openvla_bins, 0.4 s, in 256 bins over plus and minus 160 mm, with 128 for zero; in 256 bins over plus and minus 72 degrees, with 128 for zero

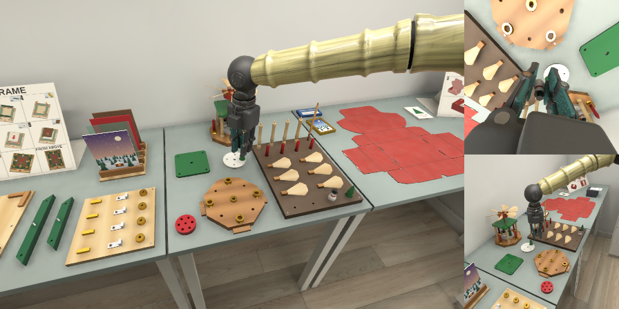R 31 -25 712, 0 76 65, -77 -41 48, 22. Camera 575, 0 -75 -66

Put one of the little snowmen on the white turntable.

105 131 154 128 129 128 45
